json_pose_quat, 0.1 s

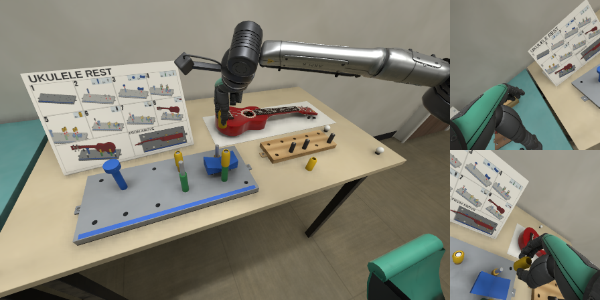R 542 -181 195, 0 -1 -100, 98 -18 0, 16, tips 15 30 124, 24 61 126, 6 61 125, -10 43 56, -22 42 51. L 448 419 325, 0 -1 -100, -100 0 0, 96, tips 15 12 123, 21 -106 124, 4 -106 125, -13 -107 122, -28 -104 102. Base. Head -20 36. Camera 140 -30 472, 68 -28 -68, -34 -94 5
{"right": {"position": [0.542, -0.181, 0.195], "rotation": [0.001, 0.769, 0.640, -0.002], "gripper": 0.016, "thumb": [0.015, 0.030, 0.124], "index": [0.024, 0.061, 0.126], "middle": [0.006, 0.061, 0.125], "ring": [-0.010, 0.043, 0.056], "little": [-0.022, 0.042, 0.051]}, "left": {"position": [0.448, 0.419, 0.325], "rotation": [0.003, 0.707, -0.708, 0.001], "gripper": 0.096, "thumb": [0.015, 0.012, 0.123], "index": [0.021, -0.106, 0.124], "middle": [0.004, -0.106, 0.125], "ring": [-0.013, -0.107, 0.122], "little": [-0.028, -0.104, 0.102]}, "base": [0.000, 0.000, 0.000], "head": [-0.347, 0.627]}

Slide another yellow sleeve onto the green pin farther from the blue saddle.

{"right": {"position": [0.515, -0.135, 0.197], "rotation": [-0.002, 0.743, 0.669, -0.005], "gripper": 0.001, "thumb": [0.016, 0.041, 0.121], "index": [0.023, 0.056, 0.123], "middle": [0.006, 0.056, 0.122], "ring": [-0.010, 0.044, 0.055], "little": [-0.021, 0.042, 0.051]}}
